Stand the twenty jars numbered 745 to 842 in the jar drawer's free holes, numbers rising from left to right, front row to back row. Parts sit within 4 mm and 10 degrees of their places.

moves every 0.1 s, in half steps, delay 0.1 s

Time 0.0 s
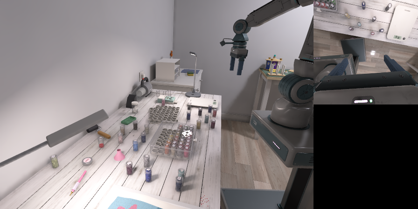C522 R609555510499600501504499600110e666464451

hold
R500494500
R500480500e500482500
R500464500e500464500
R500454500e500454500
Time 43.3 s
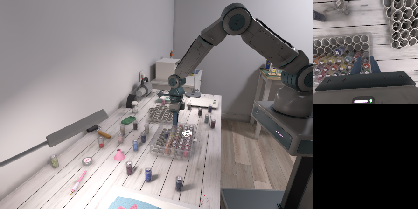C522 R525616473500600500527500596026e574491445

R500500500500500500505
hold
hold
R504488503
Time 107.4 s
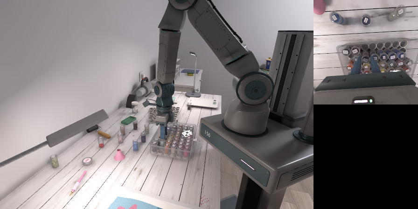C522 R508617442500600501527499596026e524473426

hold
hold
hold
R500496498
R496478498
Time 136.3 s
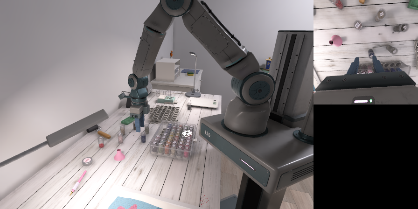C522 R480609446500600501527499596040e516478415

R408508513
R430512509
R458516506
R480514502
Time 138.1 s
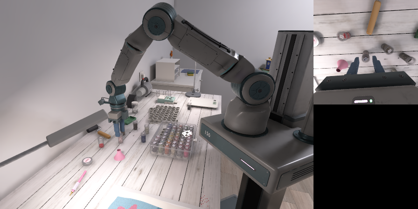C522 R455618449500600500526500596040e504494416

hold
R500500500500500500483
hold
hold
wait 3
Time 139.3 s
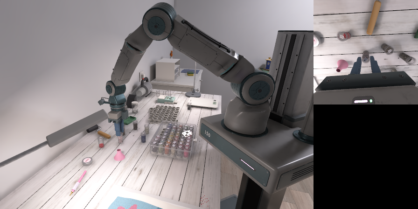C522 R455617449500600500526500596026e504494416

R522420500
R544420500
R574442501
R596468501
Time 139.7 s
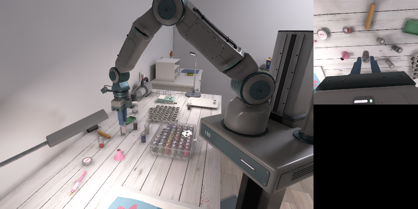C522 R462602450499600500526500596026e512483414

R606488501
R610498501
R610500501
R604502501
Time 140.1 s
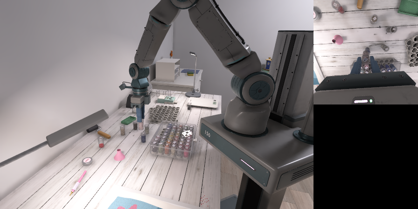C522 R484599450499600500526500596026e524471416

R592506501
R570510501
R546512500
R524512500
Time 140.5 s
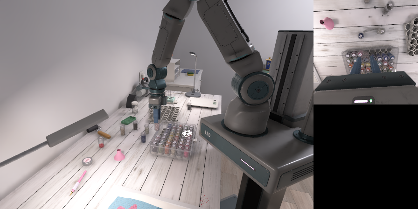C522 R502601451500600500526500596026e532466419

R508512500
R502508500
hold
hold
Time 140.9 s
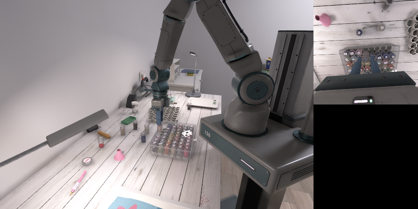C522 R504603450500600500526500596026e532466421

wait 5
R500516500
R500534500498500500500
R500548500
R500550500
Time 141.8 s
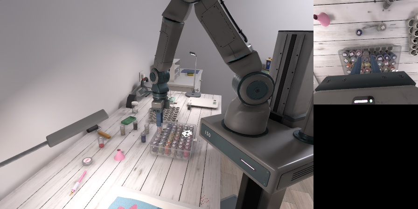C522 R504606450500600499526501596026e529468423

R502542500
R500530500
R500520500
R500512500
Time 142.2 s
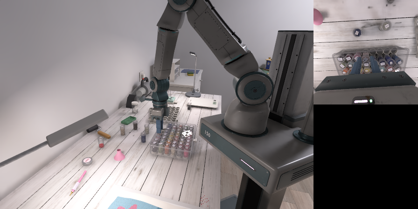C522 R504615451500600499527501596026e524473429

R500506500
R500502500
hold
hold
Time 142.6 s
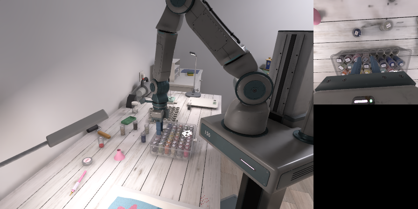C522 R504617451500600499526501596026e523475431

R500500500500500500510
R500500500500500500505
hold
hold
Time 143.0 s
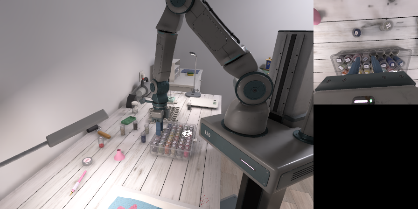C522 R504617451500600499526501596031e523475431

R498488500
R494470500
R472464502e506486458
R438474501502500500500
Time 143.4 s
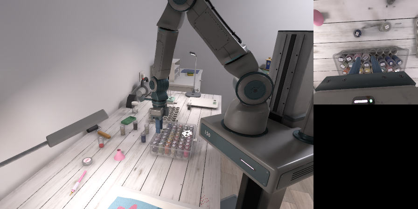C522 R503613451500600499526501596031e524473428

R418490503502500500509
R422500503
R442506504
R466510502
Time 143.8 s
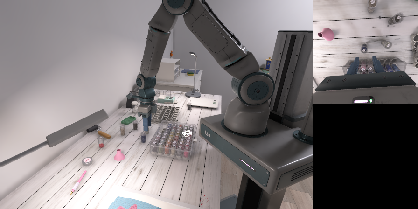C522 R489611451500600500526500596040e520475421

R484512500
R494510500
R498506502
hold
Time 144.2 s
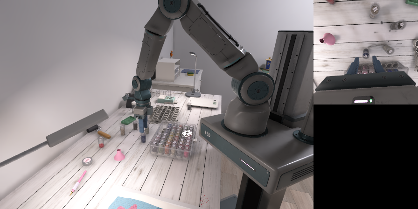C522 R484613451500600500526500596040e517478420

hold
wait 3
R498510500
R498520500
R498524500
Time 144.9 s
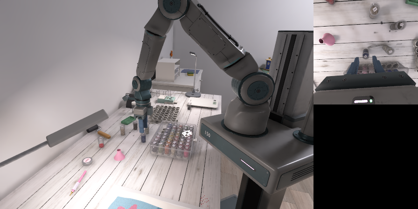C522 R484614451500600500526500596040e516479421

R498520500
R500514500
hold
R500502500
